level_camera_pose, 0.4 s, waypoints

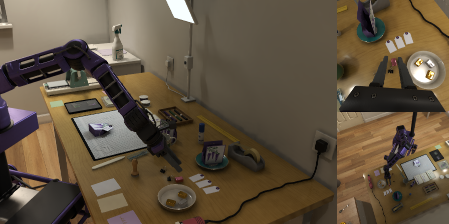R 43 641 948, 58 80 12, 5 11 -99, 28. Camera 710, 0 41 91, 100 -1 0
R511660487558580512505511401028

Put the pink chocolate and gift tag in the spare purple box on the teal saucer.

R507665486557581516527500404028
